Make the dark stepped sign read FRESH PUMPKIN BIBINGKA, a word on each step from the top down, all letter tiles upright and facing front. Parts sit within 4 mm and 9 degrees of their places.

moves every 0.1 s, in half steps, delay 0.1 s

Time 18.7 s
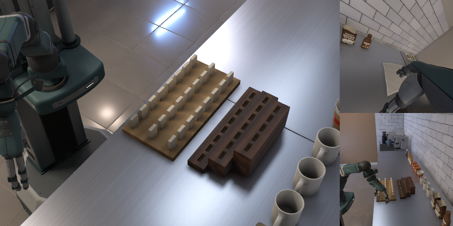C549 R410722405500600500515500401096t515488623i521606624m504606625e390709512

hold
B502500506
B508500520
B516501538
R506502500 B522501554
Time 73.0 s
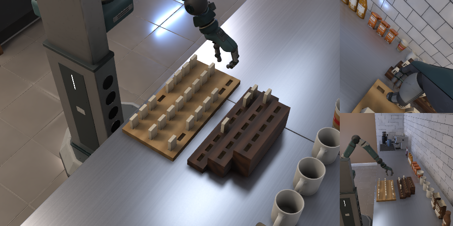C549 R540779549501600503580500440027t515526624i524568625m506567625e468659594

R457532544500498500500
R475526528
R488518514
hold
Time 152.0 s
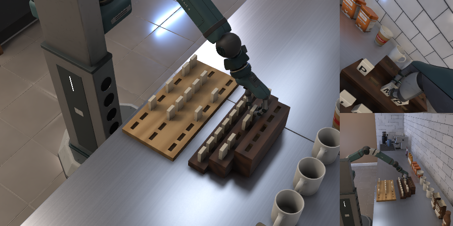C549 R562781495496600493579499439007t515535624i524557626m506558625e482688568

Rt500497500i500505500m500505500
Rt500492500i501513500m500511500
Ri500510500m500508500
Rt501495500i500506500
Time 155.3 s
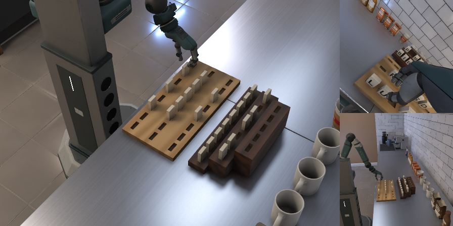C549 R509786558499600497581499441027t515526625i523567626m506567626e455653597

R501528502
R502530499t500506499i500492499m500494499
R500524500t500505499i500492499m500494499
R498514501t500505500m500495500
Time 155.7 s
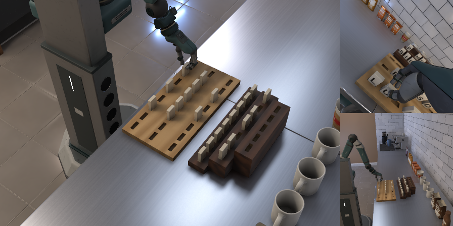C549 R509791558498600497581500441012t515533624i524558626m506560625e460656593

R500506500500500500500t500501500i500498500m500496500
Ri499498500m501500500
Rt501506498i499496499m500498499
Rt501513496i498493498m500496498
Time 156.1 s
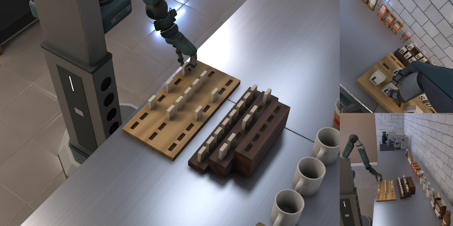C549 R509792558498600497581500441010t515533625i524557626m507558625e461657593

Rt502516495i498492497m499493497
hold
Ri498490496m499493497
R500498500
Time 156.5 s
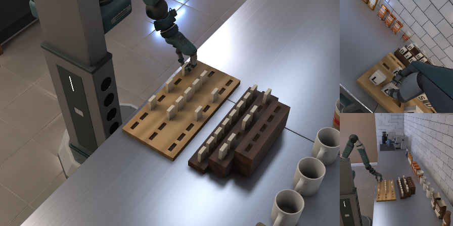C549 R509792558498600497581500441007t515534624i524556626m506557625e461657593

R500488500t502515495
R502474499
R508452494
R519436483
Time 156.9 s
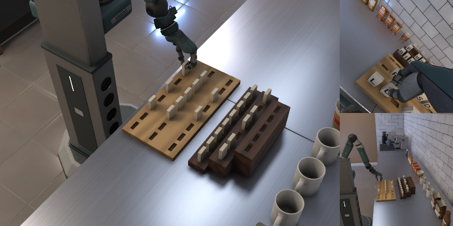C549 R509788558498600497581500441007t515534624i524556626m506557625e458655594

R539434464
R558442448
R571456436
R577468429498500501500
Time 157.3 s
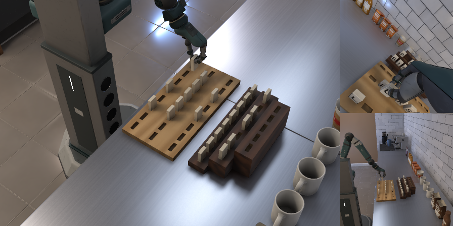C549 R519775550498600497581500441007t515534624i524556626m506557625e453652599

R580480426
R582486425
R582492425
R582498427497500499500
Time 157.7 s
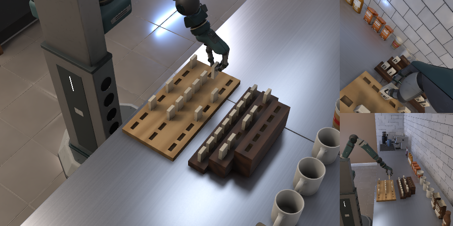C549 R536771534497600497581500441007t515534624i524556626m506557625e461657592

R580502428
R582506427
R582508425497500499500
R579512428
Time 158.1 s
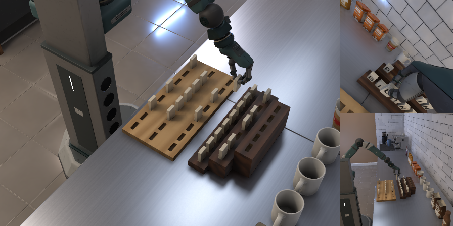C549 R553772519497600496581500441007t515534624i524556626m506557625e472667582

R571514436
R558516448
R538518467
R521516483
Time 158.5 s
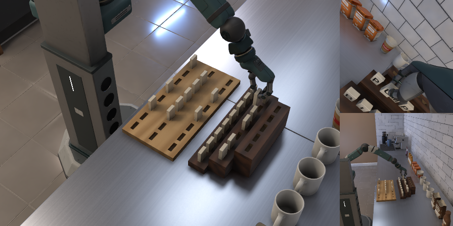C549 R567775506497600496581500441007t515534624i524556626m506557625e482683573

R508512492
R501508497
R500506500497500499500
hold
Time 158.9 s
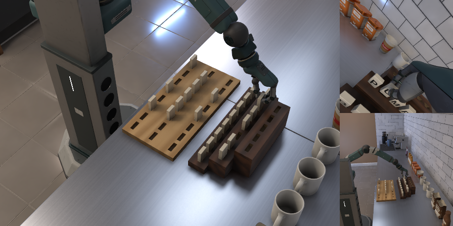C549 R568777505498600495581499441007t515534624i524556626m506557625e483685572

hold
R500500500500500500500
Rt501515495i499492497
hold
hold
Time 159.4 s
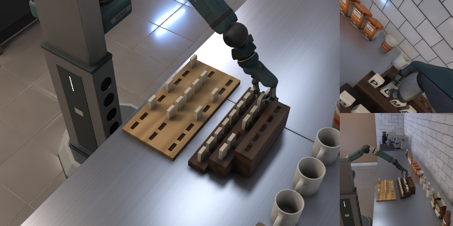C549 R569778505498600495581498441007t515534624i524556626m506557625e483686572

R499500498504504500500
R500504496506508500500
R500508496
R499508498
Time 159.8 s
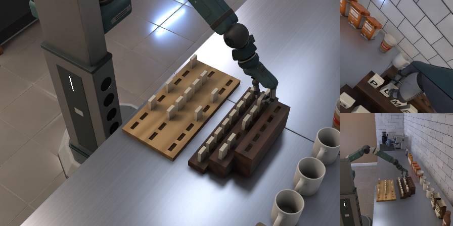C549 R569778504498600498579500438007t515534624i525556626m506557625e484686572

R498508501
R498512501
hold
hold
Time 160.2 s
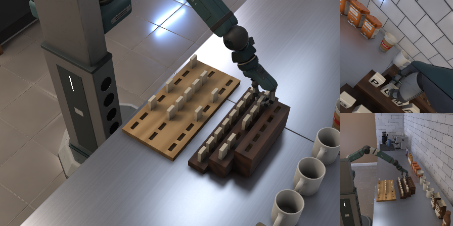C549 R568780504498600498579500438007t515534624i525556626m506557625e484687571

hold
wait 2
R500504500t501508498i499496499m500497499
R500508500t500499500i500499500m500499500
Rt500498500i500502500m500502500
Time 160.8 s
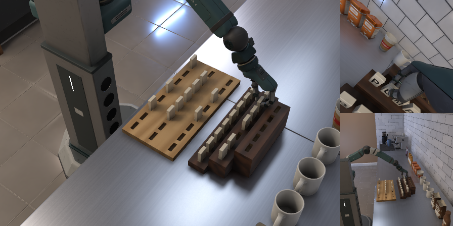C549 R568781504498600498579500438008t515534624i525556626m506557625e484688571

Rt500496500i500504500m500504500
Rt500492500i501513500m500510500
Ri499511500
Rt501497500i499507500
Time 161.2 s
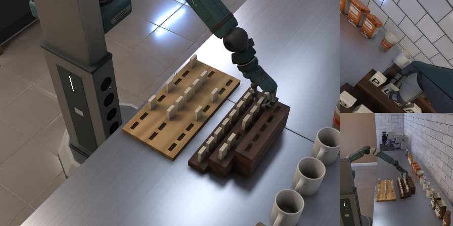C549 R568781504498600498579500438021t514528624i525564626m506563625e484688571

R500498500
R502488499m501504501
R501472502
R496454506i500500499m500501500
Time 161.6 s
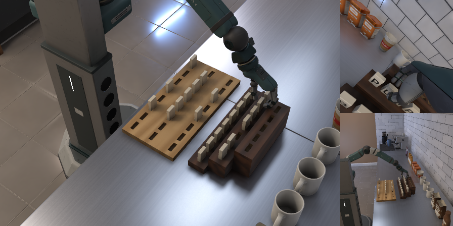C549 R569779504498600498579500438027t515526624i524568626m507568626e484687571

R485448515m500499500
R466454533
R450470551
R435488564
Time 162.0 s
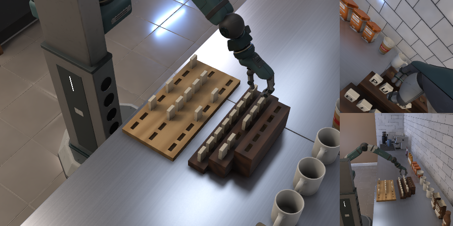C549 R564770509499600498579500438027t515526624i524568625m507568626e480679575

R428504571501498502500
R425516574
R425522574
R426528572
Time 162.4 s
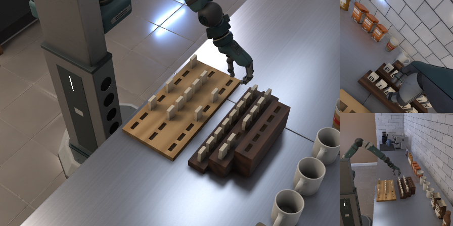C549 R546772526499600498579500439027t515526624i524568625m507567626e469664585

R428532571501498502500
R430538570
R434538566
R443538556502500499500
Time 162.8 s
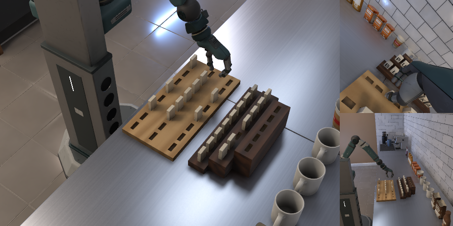C549 R531780540499600498580500440027t515526624i524568625m507567626e463659590

R456534544
R473526529
R486518514
R495510504
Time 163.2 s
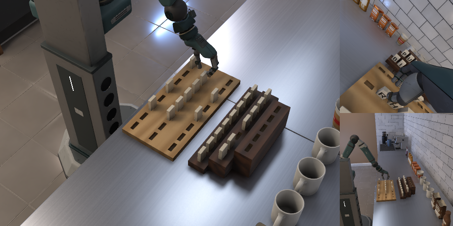C549 R524785547499600498580500440027t515526624i524568625m507567626e463658591

hold
hold
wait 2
R500514500t500505500i500497501m500494500
R500528500498498501500
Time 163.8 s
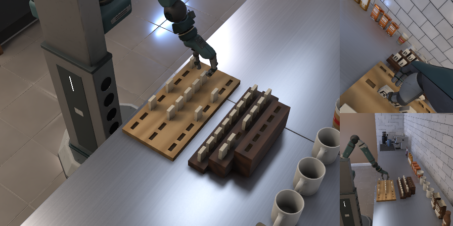C549 R524786547499600498580500440027t515526624i524568625m507567626e463658591

R502530499t500505500i500496500m500494500
R502524499500500500500t500504500i500493500m500494500
R500514500t500504500m500494500
R498506501t500504500i500494500m500494500
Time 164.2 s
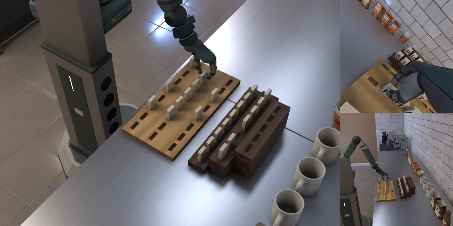C549 R525791547499600498581500441015t515532624i524563626m507560626e467661588

Rt499500500i500493499m500499499
Ri500493500
Rt500505498i499498499m500496498
Rt501513496i499497498m499493498
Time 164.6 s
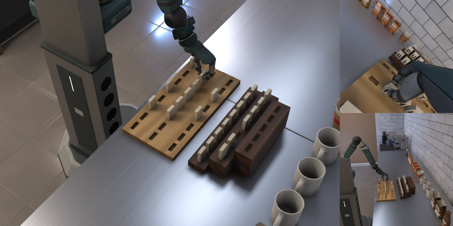C549 R524792547499600498580500441010t515532625i525556626m507557625e467662588

Rt502518494i498495497m499492497
Rt502518494i498493497m499492496
R500498500t502517495m499491496
R500488500
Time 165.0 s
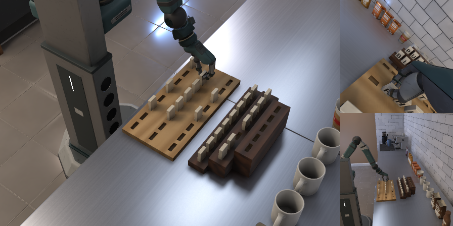C549 R524792547499600498580500441007t515534624i524557625m506556625e467662588

R502474499
R509454490
R519438477
R534434458498500501500
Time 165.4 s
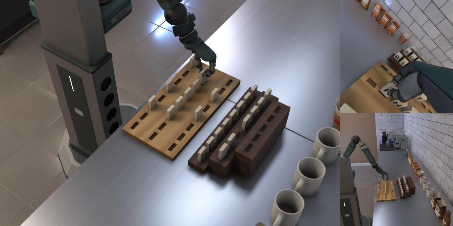C549 R526785545499600498580500441007t515534624i523557625m506556625e463658591

R549436441
R559446428497500503500
R563454422
R565462421496500502500
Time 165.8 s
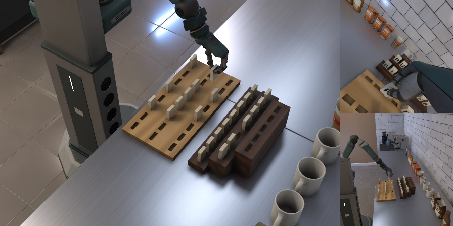C549 R536773533497600497581500441007t515534624i523557625m506556625e464660589

R567466420
R566472419496500500500
R566476419
R568480418496500500500
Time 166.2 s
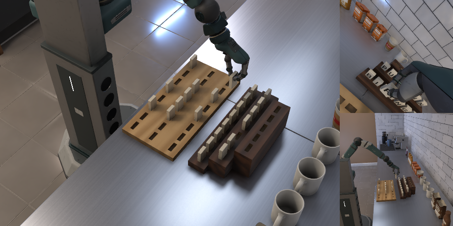C549 R549766518496600495581500441007t515534624i523557625m506556625e469665583

R570484417t501516495
R569490415
R568496418497500499500
R560506425
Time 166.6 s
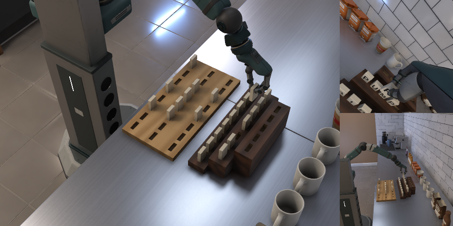C549 R563763501496600494581500441007t515534624i523557625m506556625e478679573

R550514438497500499500
R531520461
R514522481
R504516494
